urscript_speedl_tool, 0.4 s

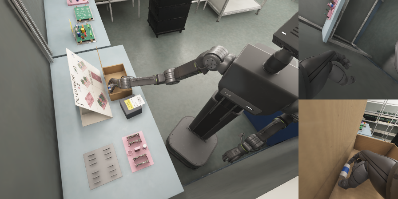R -220 961 651, -48 86 -17, -33 0 94, 35, tips 12 7 105, 13 71 105, 5 37 62, -9 34 56, -18 33 50. L 566 1021 189, 13 96 -25, 96 -7 26, 28, tips 12 -19 105, 19 -59 105, 6 -60 105, -8 -33 55, -18 -33 50. Base. Camera 1839, 6 86 51, 100 -7 0

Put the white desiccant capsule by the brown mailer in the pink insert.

speedl(in_tool([0.000, 0.000, 0.000, 0.00, 0.00, 0.00]), a=5) # right
rq_move(173) # right
set_thumb([0.000, 0.016, 0.000]) # right
set_index([0.000, -0.018, 0.000]) # right
set_middle([0.000, 0.000, 0.000]) # right
set_ring([0.000, 0.000, 0.000]) # right
set_little([0.000, 0.000, 0.000]) # right
speedl(in_tool([0.000, 0.000, 0.000, 0.00, 0.00, 0.00]), a=5) # left
rq_move(170) # left
set_thumb([0.000, 0.000, 0.000]) # left
set_index([0.000, 0.000, 0.000]) # left
set_middle([0.000, 0.000, 0.000]) # left
set_ring([0.000, 0.000, 0.000]) # left
set_little([0.000, 0.000, 0.000]) # left
set_base([0.000, 0.000, 0.000])
